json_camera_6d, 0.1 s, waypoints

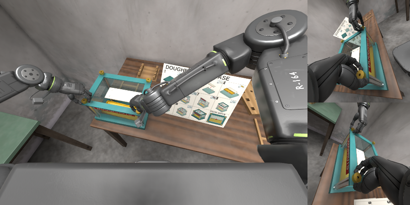R -68 39 520, 0 52 85, -73 -59 36, 21, tips 6 22 104, 23 56 105, 4 55 104, -8 36 47, -18 35 43. L -332 -9 549, -2 53 85, -95 24 -17, 22, tips 20 -20 104, 21 -57 105, 4 -54 104, -8 -36 47, -18 -35 42. Base. Head 0 58. Camera 668, 0 -52 -85
{"right": {"position": [-0.068, 0.039, 0.520], "rotation": [-0.689, 0.620, -0.377, -0.725, -0.585, 0.363], "gripper": 0.021, "thumb": [0.006, 0.022, 0.104], "index": [0.023, 0.056, 0.105], "middle": [0.004, 0.055, 0.104], "ring": [-0.008, 0.036, 0.047], "little": [-0.018, 0.035, 0.043]}, "left": {"position": [-0.332, -0.009, 0.549], "rotation": [0.296, 0.812, -0.502, -0.955, 0.242, -0.172], "gripper": 0.022, "thumb": [0.020, -0.020, 0.104], "index": [0.021, -0.057, 0.105], "middle": [0.004, -0.054, 0.104], "ring": [-0.008, -0.036, 0.047], "little": [-0.018, -0.035, 0.042]}, "base": [0.000, 0.000, 0.000], "head": [0.000, 1.018]}

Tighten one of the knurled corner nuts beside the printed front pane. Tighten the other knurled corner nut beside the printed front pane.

{"right": {"position": [-0.068, 0.038, 0.519], "rotation": [-0.250, 0.826, -0.505, -0.968, -0.213, 0.130], "gripper": 0.033, "thumb": [0.011, 0.018, 0.105], "index": [0.021, 0.062, 0.105], "middle": [0.006, 0.064, 0.105], "ring": [-0.008, 0.034, 0.054], "little": [-0.018, 0.034, 0.047]}, "left": {"position": [-0.332, -0.009, 0.549], "rotation": [0.526, 0.725, -0.444, -0.850, 0.447, -0.277], "gripper": 0.034, "thumb": [0.015, -0.017, 0.104], "index": [0.019, -0.065, 0.105], "middle": [0.006, -0.063, 0.105], "ring": [-0.008, -0.033, 0.051], "little": [-0.018, -0.034, 0.048]}, "base": [0.000, 0.000, 0.001], "head": [-0.005, 1.011]}
